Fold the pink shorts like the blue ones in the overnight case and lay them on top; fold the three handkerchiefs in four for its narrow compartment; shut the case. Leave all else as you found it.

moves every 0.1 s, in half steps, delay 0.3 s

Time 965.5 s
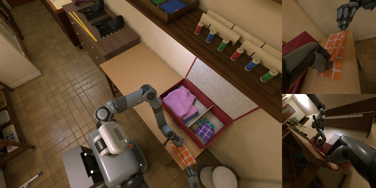C562 R590798248495557582496418557000t517539625i524551625m506546624r486543556e527746177 L574796290505600497407505537000t518456621i524443626m506448623r486457556e511687353

R502500499500496500500t499476500i502522499m500524501r500498507 L493500502502502501500t499530502i502480499m500478501r500502507
R502500499t500486500m500514500r500499505 L493500502t499518501i501488499m500486501
R502498499499498502500t500495499 L494500500t500506500i500497500m500493501r500500502
R502498499499498502500m500501500 L493500502m500499500
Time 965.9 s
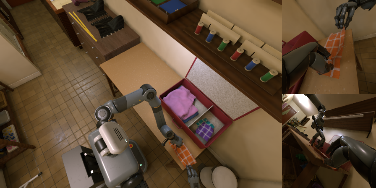C562 R591798247493557582495418557027t517525624i525569626m506569625r487540563e528746178 L573796291505600498407505537025t517473623i526429626m506432624r487459564e510687354

R502498499500496500500 L493498502499500498500i500501500
R502498499 L493498502
R502498499500498500500 L495498503499500498500
R503498497500496500500 L495500503499500498500e499498502
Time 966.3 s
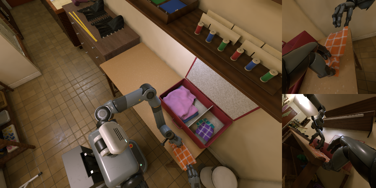C562 R591798247491557581495418557044t517517623i526577625m506577625r487540566e529746179 L571796291505600498408505538045t517484624i526423625m506423625r487460567e510686355

R505498497e508502509 L493500502499500498500e499500504
R504500499500498500500e505506506 L496498501e496504507
R501500498500498500500 L496500501e496502507
R500498500 L499498502501500498500e500498500
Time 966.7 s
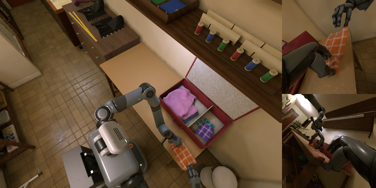C562 R592797246489557581493418557044t517516623i526577625m506577625r487540566e531745180 L570796292507600497408508538044t517484624i526423625m506423624r487459567e509687356

L500500500
L500500500
R502500499 L500498500
R509502496500496500500 L499488504499496502500
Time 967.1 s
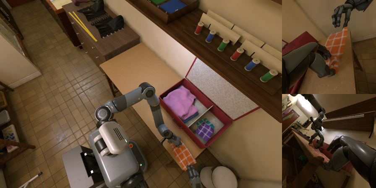C562 R592798246488557581492418557044t517516623i526577625m506577625r487540566e532746181 L570795292508600497408509538044t517484624i526423625m506423624r487459567e509687357

R514502494500492500500 L496480505499494502500
R519502493500492500500 L496476505499492502500
R519502493500492500500 L494474507501492504500
R518504497500490500500 L495468511501488504500
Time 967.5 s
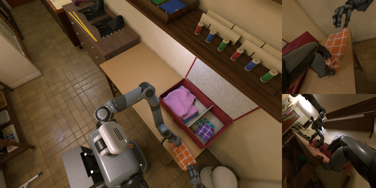C562 R594798245487557581491418557044t517516623i526577625m506577625r487540566e533746182 L569794292508600497407508536044t517484624i526423625m506423624r487459567e509686357

R515506500498488499500 L496462515501484504500
R513506504498488499500 L495460517501482504500
R511506505500488500500 L495460517501484504500
R504514507501490504500e540502570 L496462515501484504500
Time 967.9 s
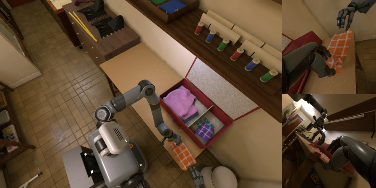C562 R597799244481557580487418556044t517516623i526577625m506577625r487540566e540746189 L568788294505600498404506529044t517484624i526423625m506423624r487459567e508678356

R507510504499490502500e539498580 L496462515503484503500
R515496500499492496500e529494556 L495462517503484505500
R513490500e514492517 L493462517501484504500
R503498497498498499500e505494497 L495472511501490502500
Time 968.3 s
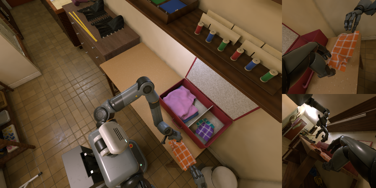C562 R599801245473556578484417554044t517516623i526577625m506577625r487540566e548747202 L567779298502600498401503516044t517484624i526423625m506423624r487459567e506668355

hold
hold
L500500500500500500500
hold
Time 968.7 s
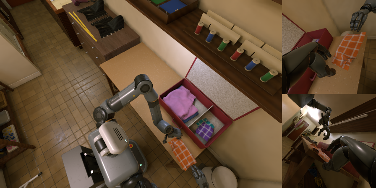C562 R601800245472557577480418554044t517516623i526577625m506577625r487540566e552746209 L565772301500600500400500507044t517484624i526423625m506423624r487459567e503658351

hold
hold
L501498498
hold
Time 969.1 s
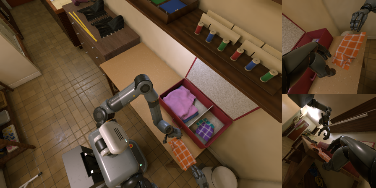C562 R601800245472557577481418554044t517516623i526577625m506577625r487540566e552746209 L565773301500600500400500507044t517484624i526423625m506423624r487459567e503658351

hold
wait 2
Re500498479 L500498500
Re499494460
R502496499e498494456
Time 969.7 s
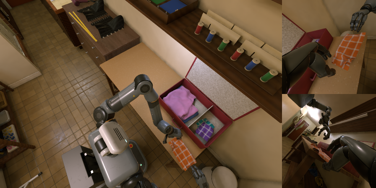C562 R601800245472557577481418554044t517516623i526577625m506577625r487540566e552746209 L566772301500600500400500507044t517484624i526423625m506423624r487459567e503658351

Re498496458 Le492498491
Re498498458 Le490498491
Re497500460 L500498500e488500492
R500498500e497502462 Le486500492
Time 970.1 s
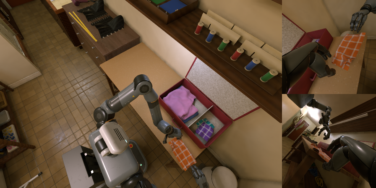C562 R601800245472557577481418554044t517516623i526577625m506577625r487540566e552745202 L565772301500600500400500507044t517484624i526423625m506423624r487459567e502658350

Re496506463 Le486502490
Re495508467 Le484502489
Re495508467 L500498500e482504489
Re494510469 Le481504486
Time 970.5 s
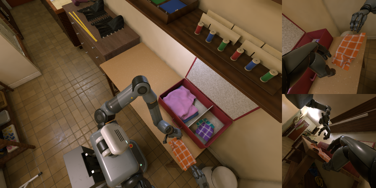C562 R601800245472558577481418554044t517516623i526577625m506577625r487540566e551745194 L565772301500600500400500507044t517484624i526423625m506423624r487459567e499658348

R500498500e496510472 Le480504484
Re495510474 Le478504483
Re495512476 L500498500498500499500e478506481
Re496512478 Le476506481
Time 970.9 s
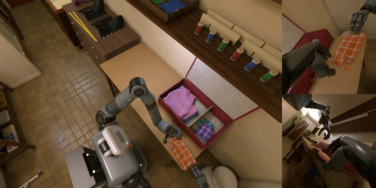C562 R601800245472558577481418554044t517516623i526577625m506577625r487540566e551747187 L565772301500600500400500507044t517484624i526423625m506423624r487459567e495659346

Re495512480 Le477506479
Re495512482 L501500498e480506477
Re496510484 Le480508477
Re498510487 L500500500e481508480
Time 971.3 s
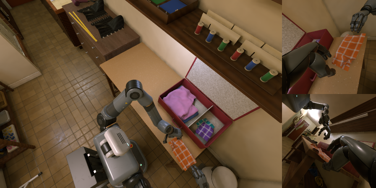C562 R601800245472558577481418554044t517516623i526577625m506577625r487540566e550749181 L565772301500600499400500507044t517484624i526423625m506423624r487459567e490660342

Re497510489 Le483506480
Re496508491 Le485506481
Re496508491 Le486506483
hold
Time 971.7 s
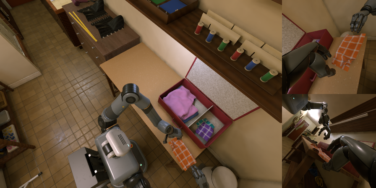C562 R601800245472558577481418554044t517516623i526577625m506577625r487540566e549752178 L565772301500600500400500507044t517484624i526423625m506423624r487459567e486662338

R498502499e499506496 Le493504490
Re499504496
hold
hold
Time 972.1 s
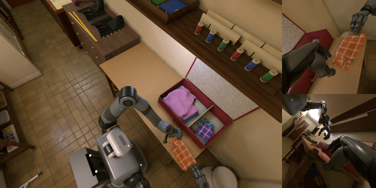C562 R601800245472557577481418554044t517516623i526577625m506577625r487540566e549753176 L565772301500600500400500507044t517484624i526423625m506423624r487459567e483663335

hold
R491504508494498498500t500499500i500501500m500501500
R483506514487498494500t500494500i501506500m500506500
R479506515485498494500
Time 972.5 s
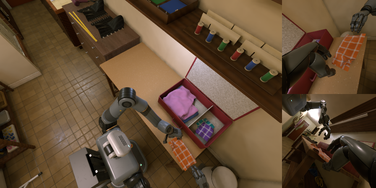C562 R601800245472557577481418554044t517516623i526577625m506577625r487540566e549754176 L565772301500600500400500507044t517484624i526423625m506423624r487459567e482663333

R479504515487496494500
R479506515485496494500i500501500
R481510515487496494500
R486516511492498498500
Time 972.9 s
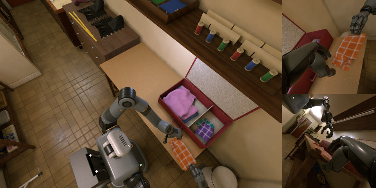C562 R598801247473564572478423560053t517512623i527582625m506582625r487540566e548750174 L565772301500600500400500507044t517484624i526423625m506423624r487459567e482663333

R494522507
R498518501
R500506500
L500500500
